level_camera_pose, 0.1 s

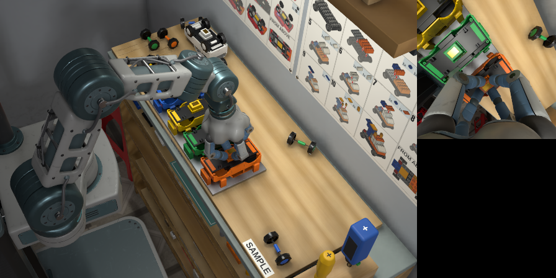R 58 1032 803, 15 99 6, 57 -3 -82, 14, tips 0 -16 156, 21 0 156, 0 17 156, -20 0 156. Base. Camera 1135, 0 78 63, 100 0 0
R514758451515599506557497418014t500500500i500500500m500500500r500500500 B500500500

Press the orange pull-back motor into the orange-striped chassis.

R514760451515599506557497418000t500518490i473503484m500474484r527503485
